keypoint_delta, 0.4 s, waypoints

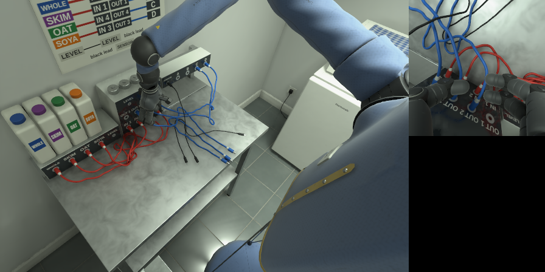R -149 760 722, -3 98 19, -33 17 -93, 24, tips 0 -24 159, 15 22 160, -15 22 160. Base. Camera 898, 8 77 63, 100 -10 0

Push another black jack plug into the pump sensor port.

R591500517453503483508500481t500499501i500501500m500500500 B500500500
